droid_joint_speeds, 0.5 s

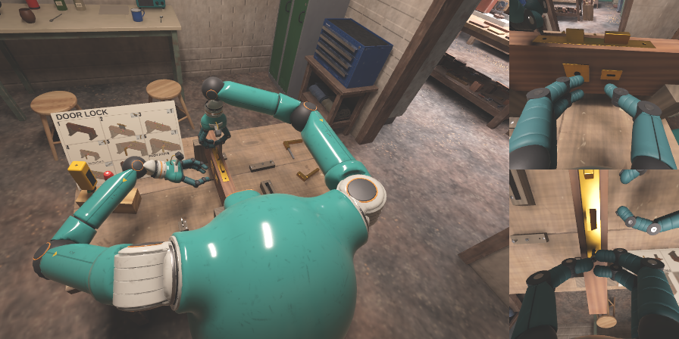R joints 94 29 -64 77 89 -98 -23, 492 -4 207, -1 0 -100, 1 100 0, 0, tips 0 -9 129, 12 10 131, -12 6 130. L joints 38 52 -33 107 -69 55 -148, 410 57 149, -1 -91 -42, -100 1 0, 29, tips 0 24 145, 12 -23 146, -12 -23 146. Torso joints 483. Base. Camera -170 162 856, 58 -31 -75, -35 -93 11

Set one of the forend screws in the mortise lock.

[0.00, 0.00, 0.00, 0.01, 0.00, 0.00, 0.01, 1.00, 0.000, 0.000, 0.000, 0.000, -0.002, -0.001, 0.000, 0.000, 0.000, 0.00, 0.00, 0.00, 0.00, 0.00, 0.00, 0.00, 0.76, 0.000, 0.000, 0.000, 0.000, 0.000, 0.000, 0.000, 0.000, 0.000, 0.000, 0.000, 0.000, 0.000]
